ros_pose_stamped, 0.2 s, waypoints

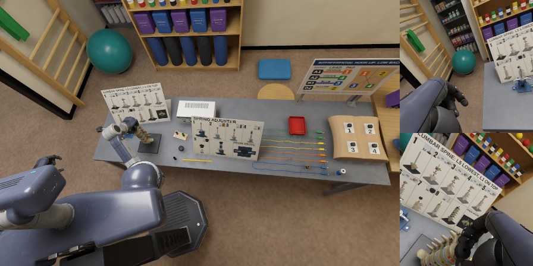R 521 -77 278, 0 1 -100, 91 -41 -1, 20, tips 14 28 124, 24 62 126, 5 62 125, -10 41 56, -22 42 51. L 422 332 344, 17 -26 -95, -98 0 -17, 30, tips 15 -16 124, 15 -78 125, 7 -43 74, -10 -40 66, -21 -39 59. Base. Camera -120 -440 1305, 42 0 -91, -30 -94 -14
right_pose: {position: {x: 0.5210, y: -0.0770, z: 0.2782}, orientation: {x: -0.840, y: -0.543, z: -0.001, w: 0.005}}
right_gripper: {position: 0.0196}
right_thumb: {thumb_x: 0.0137, thumb_y: 0.0276, thumb_z: 0.1242}
right_index: {index_x: 0.0242, index_y: 0.0625, index_z: 0.1257}
right_middle: {middle_x: 0.0054, middle_y: 0.0620, middle_z: 0.1248}
right_ring: {ring_x: -0.0097, ring_y: 0.0415, ring_z: 0.0565}
right_little: {little_x: -0.0219, little_y: 0.0415, little_z: 0.0508}
left_pose: {position: {x: 0.4225, y: 0.3324, z: 0.3436}, orientation: {x: 0.691, y: -0.706, z: 0.154, w: 0.031}}
left_gripper: {position: 0.0299}
left_thumb: {thumb_x: 0.0154, thumb_y: -0.0156, thumb_z: 0.1242}
left_index: {index_x: 0.0152, index_y: -0.0778, index_z: 0.1252}
left_middle: {middle_x: 0.0066, middle_y: -0.0433, middle_z: 0.0743}
left_ring: {ring_x: -0.0096, ring_y: -0.0401, ring_z: 0.0657}
left_little: {little_x: -0.0212, little_y: -0.0387, little_z: 0.0592}
base: {forward: 0.0000, left: 0.0000, turn_left: 0.000}

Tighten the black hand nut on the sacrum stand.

right_pose: {position: {x: 0.5215, y: -0.0752, z: 0.2781}, orientation: {x: -0.991, y: -0.131, z: 0.001, w: 0.001}}
right_gripper: {position: 0.0057}
right_thumb: {thumb_x: 0.0174, thumb_y: 0.0452, thumb_z: 0.1193}
right_index: {index_x: 0.0224, index_y: 0.0533, index_z: 0.1227}
right_middle: {middle_x: 0.0054, middle_y: 0.0562, middle_z: 0.1222}
right_ring: {ring_x: -0.0107, ring_y: 0.0435, ring_z: 0.0554}
right_little: {little_x: -0.0213, little_y: 0.0408, little_z: 0.0513}
left_pose: {position: {x: 0.4230, y: 0.3325, z: 0.3433}, orientation: {x: 0.691, y: -0.706, z: 0.154, w: 0.032}}
left_gripper: {position: 0.0303}
left_thumb: {thumb_x: 0.0155, thumb_y: -0.0155, thumb_z: 0.1241}
left_middle: {middle_x: 0.0066, middle_y: -0.0433, middle_z: 0.0744}
left_ring: {ring_x: -0.0097, ring_y: -0.0400, ring_z: 0.0657}
left_little: {little_x: -0.0206, little_y: -0.0387, little_z: 0.0582}
base: {forward: -0.0004, left: 0.0010, turn_left: 0.001}
